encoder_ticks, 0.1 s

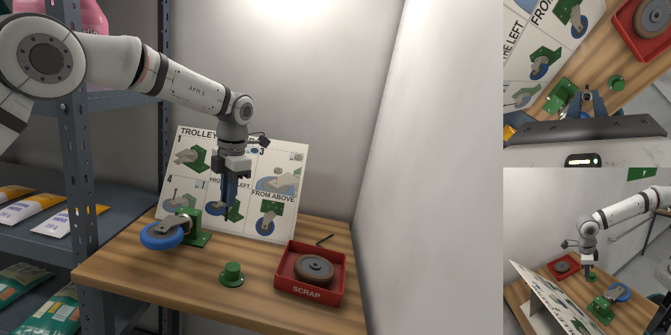R joints 7 34 74 0 72 -166, 676 -70 153, 1 0 -100, -34 -94 0, 19. Torso joints 423. Base. Camera 148 -485 469, 79 53 -32, 58 -81 10
2122,2433,2889,2049,2865,154,19,423,0,0,2048

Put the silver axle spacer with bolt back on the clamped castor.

2106,2384,2941,2048,2862,193,0,423,0,0,2048
